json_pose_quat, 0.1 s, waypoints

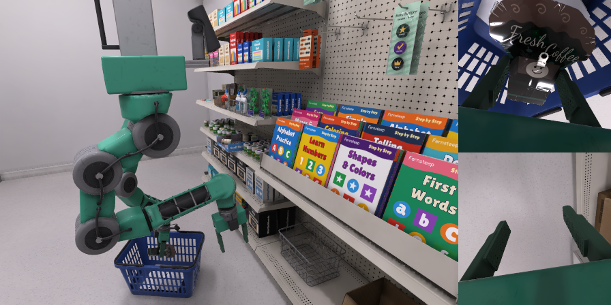R 235 -200 539, 14 1 -99, 99 1 14, 83. L -13 276 226, -23 -4 -97, 2 -100 3, 69. Base. Camera -39 -921 1137, 33 89 -30, 93 -36 -3
{"right": {"position": [0.235, -0.200, 0.539], "rotation": [0.048, 0.702, 0.708, 0.053], "gripper": 0.083}, "left": {"position": [-0.013, 0.276, 0.226], "rotation": [0.018, 0.993, 0.006, -0.118], "gripper": 0.069}, "base": [0.000, 0.000, 0.000]}

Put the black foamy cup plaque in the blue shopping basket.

{"right": {"rotation": [0.050, 0.701, 0.710, 0.051]}, "left": {"position": [-0.018, 0.276, 0.128], "rotation": [0.016, 0.994, 0.004, -0.106], "gripper": 0.057}}
